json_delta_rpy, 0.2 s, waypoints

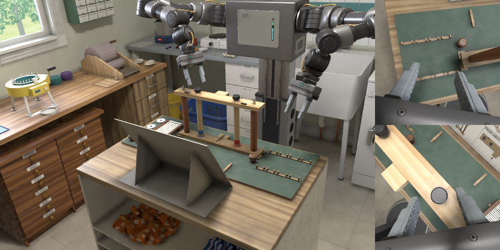R 505 -104 296, 25 45 -86, 87 -49 0, 56. L 484 331 229, 44 -19 -88, -36 -93 2, 56. Base. Camera 1664 754 826, -69 -56 -46, -59 80 -8

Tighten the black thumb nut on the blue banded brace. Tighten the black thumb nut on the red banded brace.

{"right": {"position": {"x": 1.8, "y": 1.3, "z": 7.2}, "rotation": {"roll": -12.0, "pitch": 7.6, "yaw": -7.5}}, "left": {"position": {"x": 10.5, "y": -94.3, "z": 45.6}, "rotation": {"roll": 3.3, "pitch": 10.6, "yaw": 6.3}}, "base": {"forward": 0.0, "left": 0.0, "turn_left": 0.1}}
